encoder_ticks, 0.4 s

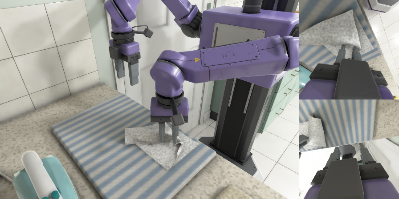R joints 142 17 36 84 -9 -88 59, 545 -150 156, 0 0 -100, 0 -100 0, 62. L joints 110 17 66 74 -38 -95 -57, 573 67 53, 0 0 -100, -69 72 0, 24. Torso joints 634. Camera 886 349 459, -55 -63 -55, -74 67 -3
3665,2242,2454,3007,1945,1052,2717,62,3296,2242,2798,2889,1615,973,1395,24,634

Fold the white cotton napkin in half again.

3665,2242,2454,3006,1945,1051,2717,62,3274,2239,2792,2890,1588,1000,1394,24,634
